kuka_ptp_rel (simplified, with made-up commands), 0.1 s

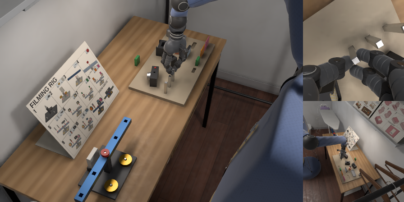R joints 109 56 -125 107 -65 8 69, 704 -403 90, -2 9 -100, 34 94 8, 0, tips 0 -12 176, 15 14 179, -15 4 175. Torso joints 712. Base. Camera 21 590 1156, 43 -52 -73, -77 -64 0

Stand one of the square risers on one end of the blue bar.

PTP_REL {A1 0.54, A2 0.05, A3 0.03, A4 0.09, A5 -0.39, A6 0.37, A7 0.03}
SET_torso({t1 4.7})
